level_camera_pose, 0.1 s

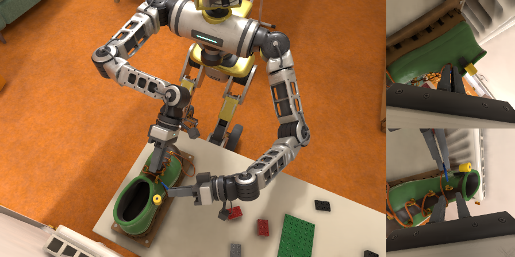R -86 691 293, -28 64 -71, -27 -77 -58, 24. L -35 723 228, -95 31 2, -26 -77 -58, 5. Base. Camera 862, 3 85 52, 100 -3 0
R478673323472564429473423442024 L491681307405531502474423442005 B500500500

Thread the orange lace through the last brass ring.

R478673323472564429473423442016 L490681308405531502473423442000
